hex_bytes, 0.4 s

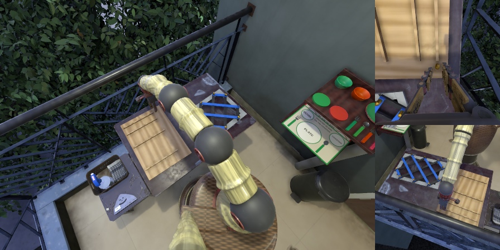R -241 995 610, 0 100 0, -57 0 82, 26. Base. Camera 1682, 0 90 43, 100 0 0

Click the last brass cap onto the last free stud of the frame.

7F87F794580480180ECD8800800800
